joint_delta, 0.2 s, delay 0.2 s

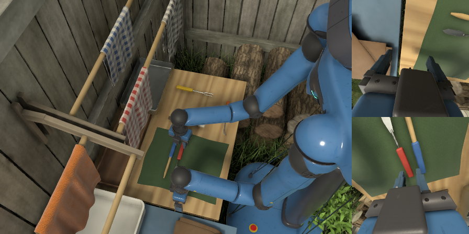R joints -27 24 76 0 -100 -54, 527 10 47, 0 0 -100, 99 -17 0, 31. L joints 8 5 110 0 -114 -8, 447 268 82, 0 0 -100, 0 -100 0, 94. Torso joints 704. Base. Camera 289 687 1423, 19 -50 -85, -96 -28 -5

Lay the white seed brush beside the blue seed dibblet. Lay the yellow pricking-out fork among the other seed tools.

R561477539497483572503 L464501497500501536488 B500500500
